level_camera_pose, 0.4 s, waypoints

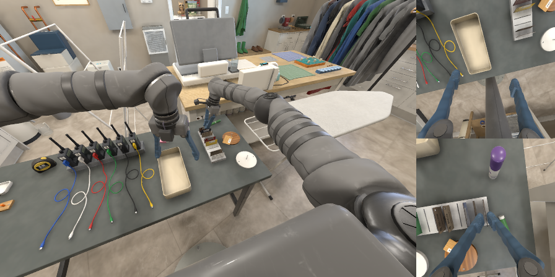R -9 570 658, -22 97 -5, -34 -3 94, 8. L -109 395 300, 0 100 0, 100 0 -6, 124. Camera 628, 0 72 69, 100 0 0
R498643414478597495466497594008 L473599325500600500600500494124

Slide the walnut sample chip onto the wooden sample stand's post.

R498646414478597495466497594009
